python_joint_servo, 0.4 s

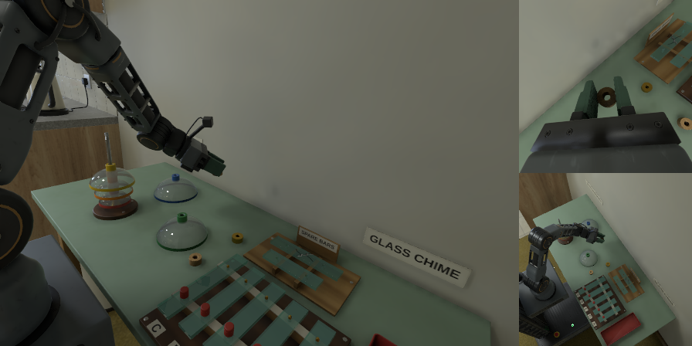R joints -26 24 116 -89 49 -48, 555 78 176, 70 -51 -50, -59 -81 -1, 28. Torso joints 449. Camera 84 -444 439, 73 58 -36, 64 -76 8
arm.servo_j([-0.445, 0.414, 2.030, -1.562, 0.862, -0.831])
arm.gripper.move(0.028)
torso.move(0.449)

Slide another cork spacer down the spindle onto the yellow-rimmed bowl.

arm.servo_j([-0.666, 0.297, 2.017, -1.319, 1.046, -0.964])
arm.gripper.move(0.000)
